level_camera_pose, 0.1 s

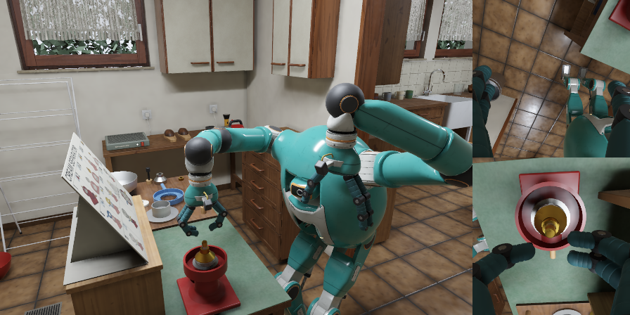R -97 471 756, 0 100 -1, -93 0 -38, 32, tips 0 -25 130, 12 24 131, -12 24 130. L 210 329 616, 0 100 1, -68 -1 74, 126, tips 0 75 145, 12 -74 147, -12 -74 147. Base. Camera 685, 0 32 95, 100 1 0
R476618439500600499407500462032t500500500i500500500m500500500 L552582404500600501432499574126t500500500i500500500m500500500 B500500500

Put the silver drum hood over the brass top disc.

R476616439500600499407500462033
